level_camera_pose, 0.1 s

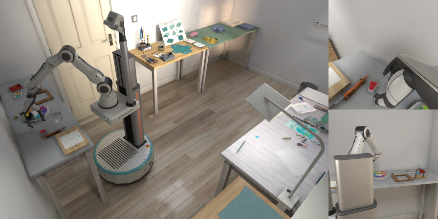R -974 1115 1196, 41 86 -30, -54 -3 -84, 49, tips 21 18 176, 21 114 178, 9 62 105, -14 57 94, -30 55 85. Base. Camera 1196, 0 64 77, 100 0 0
R257779549541586470446497416049t500500500i500500500m500500500r500500500l500500500 B500500500

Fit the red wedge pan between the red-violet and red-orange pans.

R258780548544584467443497418049
